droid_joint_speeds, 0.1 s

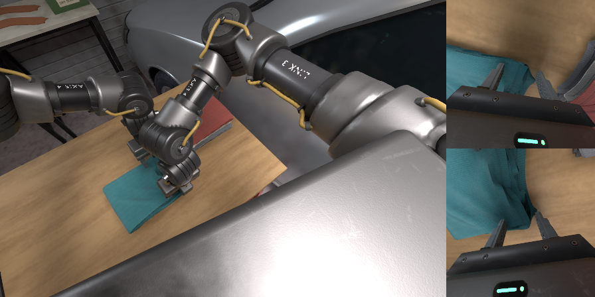R joints 86 -4 -118 116 -63 -28 11, 362 10 25, 17 15 -97, 27 -96 -10, 60. L joints 89 -2 -118 85 -68 1 13, 493 49 25, 1 11 -99, 27 -96 -10, 66. Torso joints 756. Base. Head -25 60. Camera 111 -28 634, 45 -21 -87, -42 -91 0

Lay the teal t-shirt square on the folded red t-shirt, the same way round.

[0.00, 0.01, 0.00, 0.00, 0.01, 0.00, -0.01, 0.46, -0.01, -0.01, -0.01, -0.04, 0.00, 0.01, -0.03, 0.40, -0.001, 0.000, 0.000, 0.00, 0.00, 0.00]
